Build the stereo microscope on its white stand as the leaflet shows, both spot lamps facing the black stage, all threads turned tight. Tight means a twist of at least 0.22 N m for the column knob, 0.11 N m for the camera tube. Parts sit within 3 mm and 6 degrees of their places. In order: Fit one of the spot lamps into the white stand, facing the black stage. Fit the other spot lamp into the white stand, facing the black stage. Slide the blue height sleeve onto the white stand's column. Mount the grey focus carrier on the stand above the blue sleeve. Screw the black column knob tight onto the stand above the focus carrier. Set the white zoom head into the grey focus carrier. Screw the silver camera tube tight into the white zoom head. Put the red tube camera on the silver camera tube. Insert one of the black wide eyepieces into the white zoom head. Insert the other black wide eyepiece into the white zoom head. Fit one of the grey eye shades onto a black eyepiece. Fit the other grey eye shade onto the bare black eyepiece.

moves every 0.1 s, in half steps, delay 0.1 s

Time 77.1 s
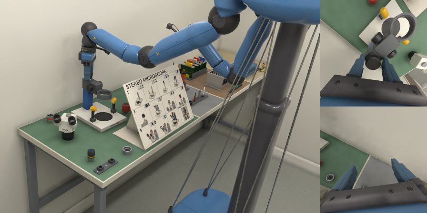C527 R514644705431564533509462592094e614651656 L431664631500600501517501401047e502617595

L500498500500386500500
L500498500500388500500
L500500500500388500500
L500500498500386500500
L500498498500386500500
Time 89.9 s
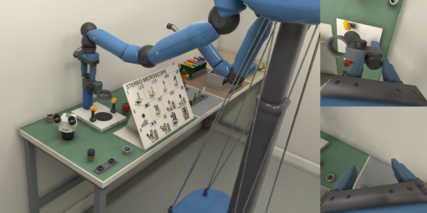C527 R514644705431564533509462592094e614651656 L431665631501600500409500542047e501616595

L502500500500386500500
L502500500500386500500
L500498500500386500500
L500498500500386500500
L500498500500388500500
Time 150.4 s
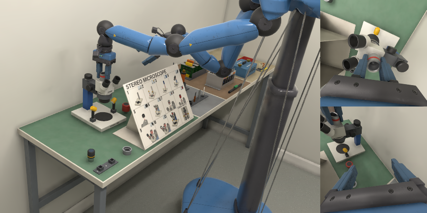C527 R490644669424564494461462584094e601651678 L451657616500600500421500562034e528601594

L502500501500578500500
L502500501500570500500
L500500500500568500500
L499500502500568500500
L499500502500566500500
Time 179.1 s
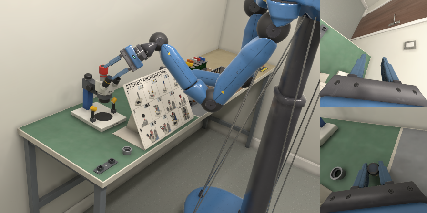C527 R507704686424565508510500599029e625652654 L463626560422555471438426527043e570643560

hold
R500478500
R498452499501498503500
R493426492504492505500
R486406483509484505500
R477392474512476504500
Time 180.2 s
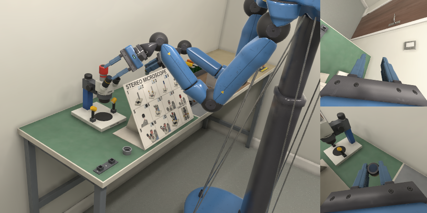C527 R497656675419559493478483596029e615652657 L463626560422555471438426527043e570643560

R464400444513472505500
R460412426513472505500
R460438406514472508500
R458466391512472507500
R462490384513472505500
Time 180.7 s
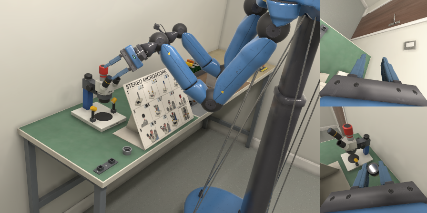C527 R486637653420556479456468584029e598650658 L463626560422555471438426527043e570643560

R464504381514472508500
R464512381514472508500
R465514384513472505500
R465514384513472505500
R465516388512474507500
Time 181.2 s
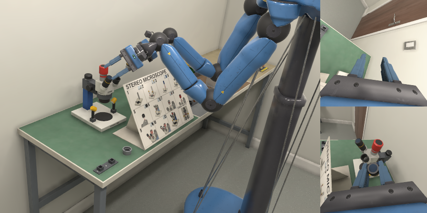C527 R476639620425556465437455564029e588647651 L463626560422555471438426527043e570643560

R469522418511480506500
R476524451507486504500
R488516480
R497506496
hold
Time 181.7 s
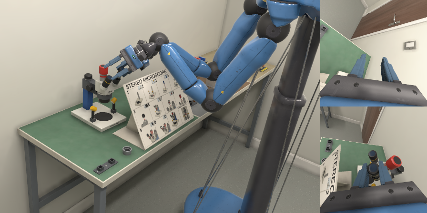C527 R470644607427556460432450554029e583645648 L463626560422555471438426527043e570643560

hold
hold
hold
hold
R502500501
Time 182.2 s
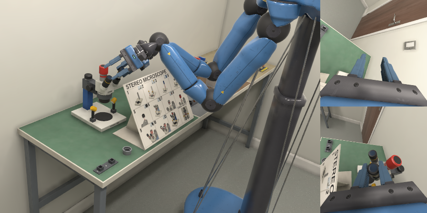C527 R470644607427556460432450554029e584645648 L463626560422555471438426527043e570643560

hold
R500500500
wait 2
R500500500
R498504504
R497508505
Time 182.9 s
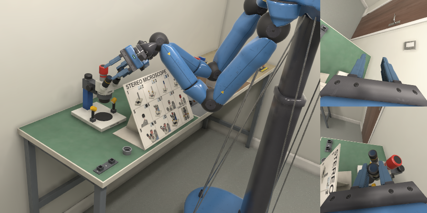C527 R470644607427556460432450554029e584645648 L463626560422555471438426527043e570643560

R495510504502500501500
R496510503
R496508503
R495508504
R495508504
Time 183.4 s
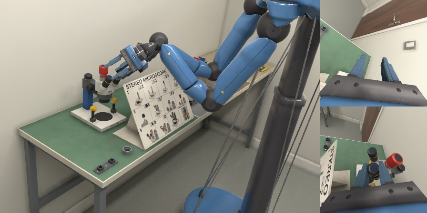C527 R469647609427556461432449554029e584645648 L463626560422555471438426527043e570643560

R495510504
R495508504
R496508503
R496508503
R496508503
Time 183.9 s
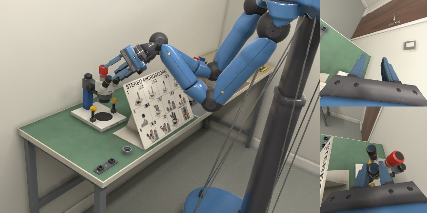C527 R468650609427556461432450554029e584645648 L463626560422555471438426527043e570643560

R496508503
R498506504
hold
hold
hold
R499504502500500500514
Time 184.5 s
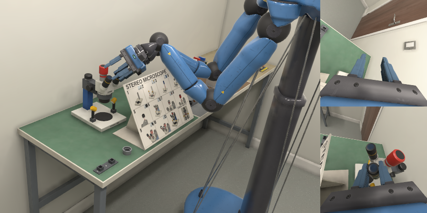C527 R467651610427556461433449554029e584645649 L464626560421555471438426527043e570643560

hold
hold
hold
hold
R501498498
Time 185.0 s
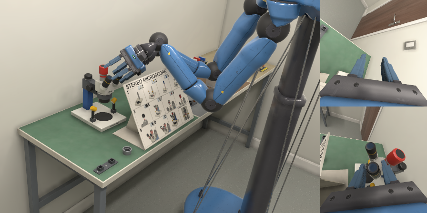C527 R467652610427556461433450554043e584645649 L463626560422555471438426527043e570643560

R512490504
R531476514
R547474534499502497500
R559488559493504492500
R559510580488506489519
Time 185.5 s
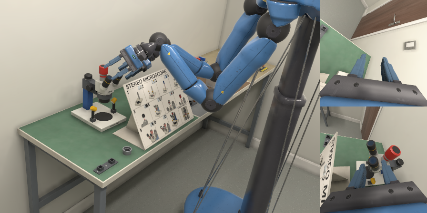C527 R477647618428557461432453556043e591648652 L463626560422555471438426527043e570643560

R552538594487508486500
R546558600485508485500
R544566601483508484500
R544568596484508483500
R547572591484510483500
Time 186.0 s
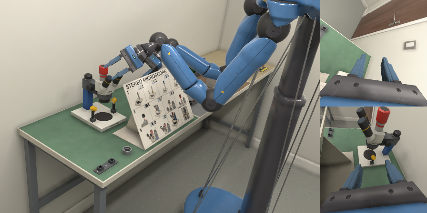C527 R490662644433561457431471567062e604651658 L463626560422555471438426527043e570643560

R551580582485510485500
R553590570485508485500
R556596553486508483500
R558602540486510483500
R552594526487508486500
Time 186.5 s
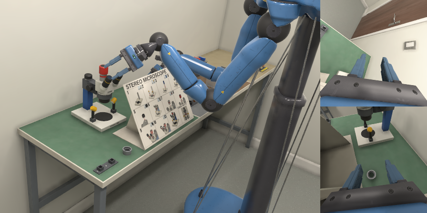C527 R505687662438563453435492575062e615652658 L463626560422555471438426527043e570643560

R540572515491506488500
R526546507493504492500
R510520503
R502504501
hold
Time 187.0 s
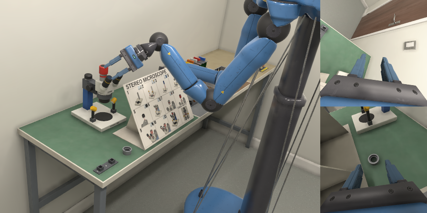C527 R511699664441564451437500578062e617652657 L463626560422555471438426527043e570643560

hold
R486512488
R472524476
R468530471502500501500
R469530472
R474526477
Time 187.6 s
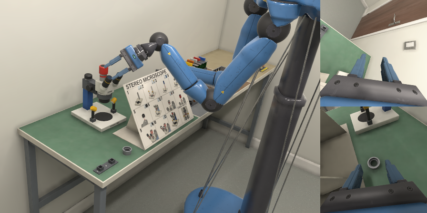C527 R505704659441564452437500577062e613652658 L463626560422555471438426527043e570643560

R480522482500500500460
R487512491500500500460
R493504496500500500460
hold
R501500498500500500460
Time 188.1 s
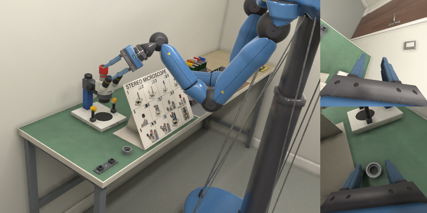C527 R501708656441564452437500577051e610652659 L463626560422555471438426527043e570643560

R500500500500500500460
R500500500500500500490
R500500500500500500490
R500500500500500500490
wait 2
R500480500
R500456500
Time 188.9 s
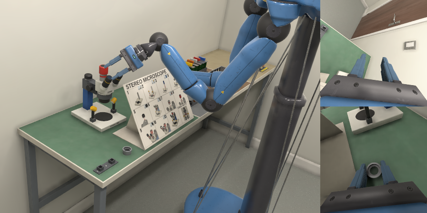C527 R501708656441564452437500577039e610652659 L463626560422555471438426527043e570643560

R496430498503500504500
R490410497505498507500
R484394496509494509500
R478386495509492512500
R476384494511492513500
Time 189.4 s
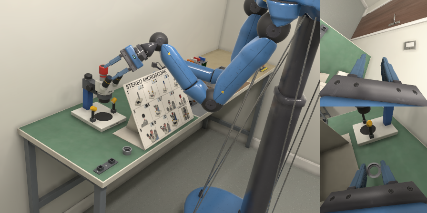C527 R499684655438564454435492576039e610652659 L464626560421555471438426527043e570643560

R476384494511494513500
R475384491511494513500
R474386486512492511500
R471394466512492511500
R464408444511494513500
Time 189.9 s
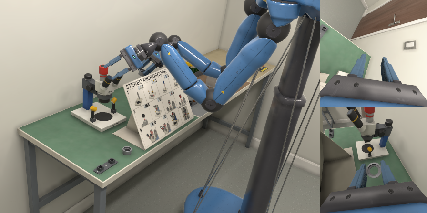C527 R491652652434561457432475569039e599650661 L463626560421555471438426527043e570643560

R460432422511494513500
R458456405509492512500
R459478394509492512500
R462492389511494513500
R464498390511494513500
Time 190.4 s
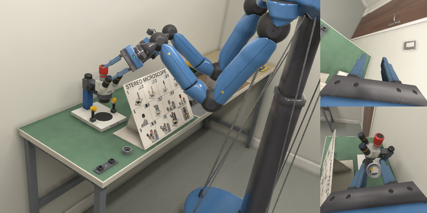C527 R480639627430558459431461561039e588647654 L463626560422555471438426527043e570643560

R465500397511494513500
R470510425509494509500
R476518455506496506500
R487514482
hold
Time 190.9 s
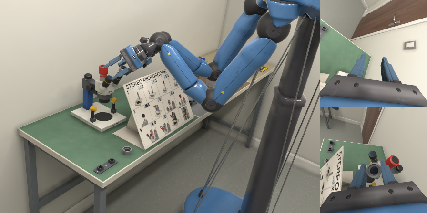C527 R472641606427556460432450554039e584645647 L463626560422555471438426527043e570643560

R501500503
hold
hold
R497504501
R496508503
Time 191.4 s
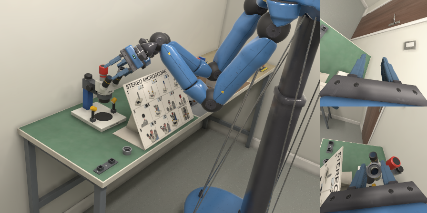C527 R472641606427556460433450554039e584645647 L463626560422555471438426527043e570643560

R495510504
R497510505502500501500
R497510505
R496510503
R496508503
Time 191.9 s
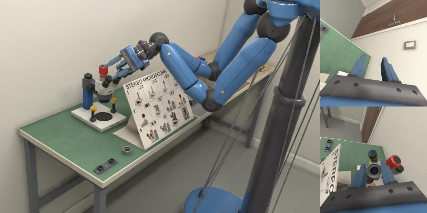C527 R470644608427556461433449554039e584645648 L463626560422555471438426527043e570643560

R495508504
R495510504
R496506503
R499504502
hold
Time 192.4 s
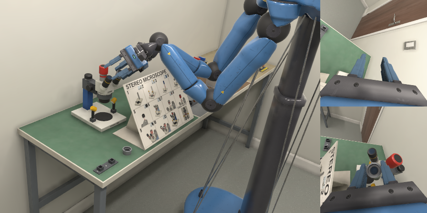C527 R469646608427555461433449554039e584645648 L464626560421555471438426527043e570643560

hold
R499500502500500500500
hold
hold
hold
R500500500
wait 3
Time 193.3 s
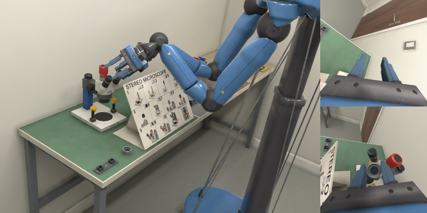C527 R469646608427555461433449554039e584645648 L463626560422555471438426527043e570643560

hold
R500500500500500500514
hold
hold
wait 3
R511492506 L504508497510494498519
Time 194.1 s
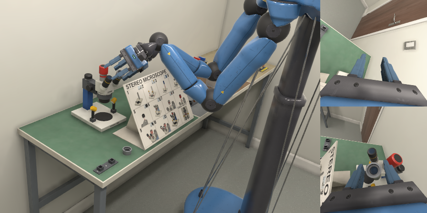C527 R469646608427555461433449554053e584645648 L463626560422555471438426527043e570643560

R526482514 L511524492529486497500
R538470527501502498500 L518540487548476496500
R541458542502504496500 L522552485560464494500
R525452559503506495500 L524558485566458490500
R499454574505508491500 L524560485569454489500
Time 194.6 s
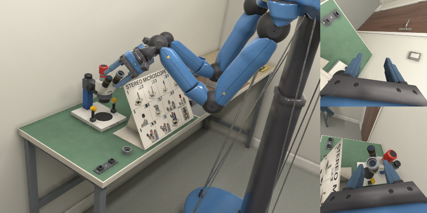C527 R477638616427557463433450555053e587646651 L467636557430568478434427483062e571644556

R483462575505510491500 L524560485566452488500
R482472559504508493500 L523558487564450487500
R490482536 L523554487562446486500
R497490514503502499500 L524552485560444482500
L524552485558444481500
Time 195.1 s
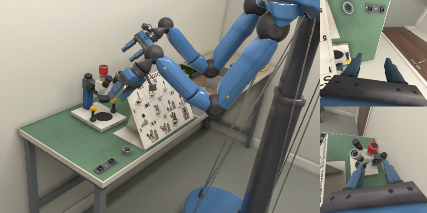C527 R474631631428562469434452557053e580643653 L474652553446584496453466418062e573645551

L523550487556444480500
L523550487554442479500
L522550489553440476500
L521548491552440476500
L521546491550440475500
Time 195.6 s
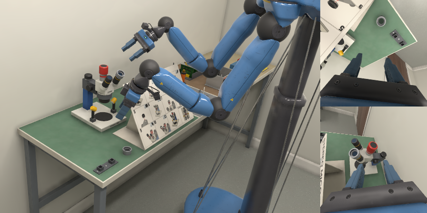C527 R475630631428562470434451557053e580643653 L480667550461591517505521402062e576646546

L522546489551440473500
L520546488550440470500
L519544490547440468500
L519544490547440466500
L517542489546442466500
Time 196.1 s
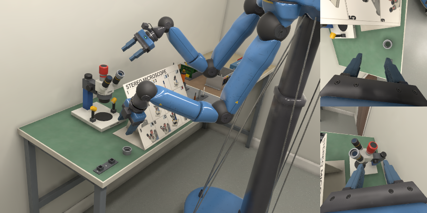C527 R475630631428562470434451557053e580643653 L485680547470587540564549441062e579647541

L517542489547442464500
L517542489547444464500
L517542489546446461500
L517540489544446460500
L515538490544448460500
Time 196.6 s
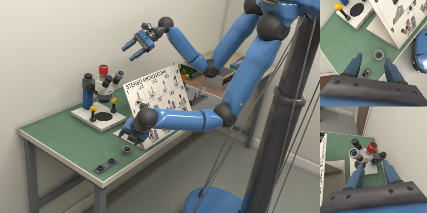C527 R475630631428562470434451557053e580643653 L490692544472574561595531506062e581648537

L514532491539456466500
L509524491529468475500
L506516497517482484500
L503506499506492492500
L500500500
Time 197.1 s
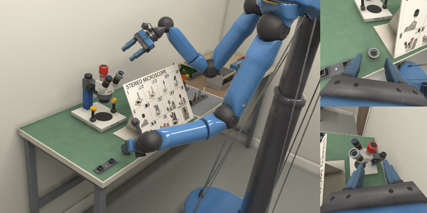C527 R475630631428562470434451557053e580643653 L493699542468563571591500540062e581647535

hold
hold
hold
L493512517
L487526534
L485530540501500503500
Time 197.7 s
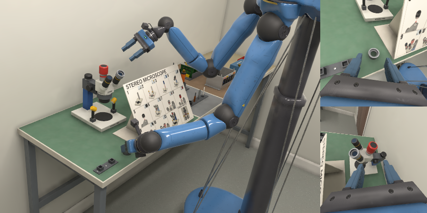C527 R475630631428562470434451557053e580643653 L492701544469563571591500541062e580647536

L485530537
L487526532
L489520526500500500460
L494514515500500500460
L496506507500500500460
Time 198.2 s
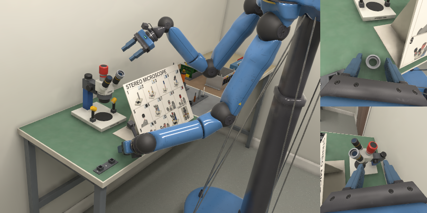C527 R475630631428562470434451557053e580643653 L488708553468562571591500541062e578647538

hold
L500500500500500500460
L503500499500500500460
hold
L500500500
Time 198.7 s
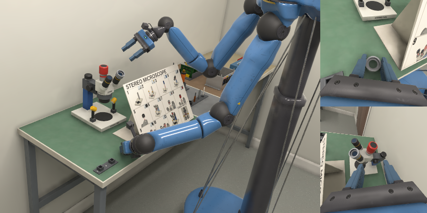C527 R475630631428562470434451557053e580643653 L488708554468562572591500541039e578647538

hold
hold
L500478500
L497456501498502499500
L491434509500506504500
L479416518503512511500
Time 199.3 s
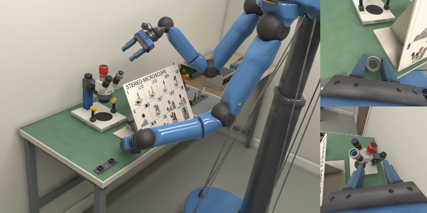C527 R475630631428562470434451557053e580643653 L487700554469562572592502539039e579647539

L463406530506518514500
L452400538509520516500
L447400540508520518500
L446402541508520518500
L449400541508522518500
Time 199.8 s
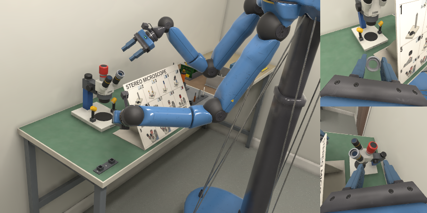C527 R474630631428562470434451557053e580643653 L474673564473553581596515522039e567642538

L450400542508522518500
L450400542508520518500
L452402542508520518500
L458406552507520520500
L472418565507520520500
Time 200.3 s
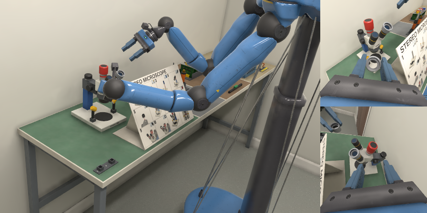C527 R475630631428562470434451557053e580643653 L461646577482542589595531504039e549630538

L502446585508520518500
L526476596508520515500
L524502579505514512500
L511514551504508509500
L503512524503504504500
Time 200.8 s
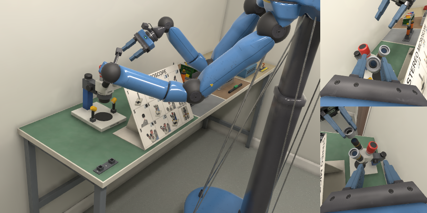C527 R475630631428562470434451557053e580643653 L464640598491535593590543492039e548630546

hold
L499500497
hold
L502500501
L501504503
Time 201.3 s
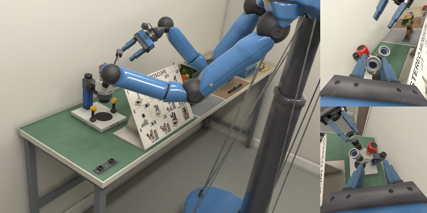C527 R475630631428562470434451557053e580643653 L463641598492535593590543492039e548630547

L500508504502500501500
L498510504
L496510503
L496508503
L498508504
